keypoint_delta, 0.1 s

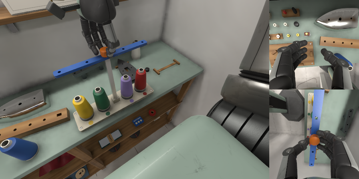R -85 200 310, -1 100 0, -68 -1 73, 24, tips 0 -20 145, 23 15 145, 0 21 147, -23 14 145. L -540 329 98, -12 96 27, 91 0 41, 39, tips 0 29 145, 23 -28 146, 0 -28 146, -23 -28 147. Base. Camera 481, 0 78 63, 100 0 0

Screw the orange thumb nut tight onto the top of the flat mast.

R499498500499501499503501503t500500500i500502500m500500500r500502500 L500500500504500501495500497t500500500i500500500m500500500r500501500 B500500500
